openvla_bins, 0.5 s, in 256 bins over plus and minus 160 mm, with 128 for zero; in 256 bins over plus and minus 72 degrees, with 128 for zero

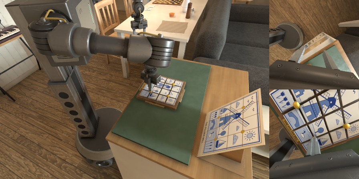R 99 -5 947, 8 72 69, 79 38 -48, 0. L 38 -395 1144, 7 71 70, 97 -23 13, 62. Base. Camera 724, -7 -71 -70

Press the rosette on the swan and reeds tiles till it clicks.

129 119 119 128 128 127 35 128 128 128 128 128 128 143 128 128 128
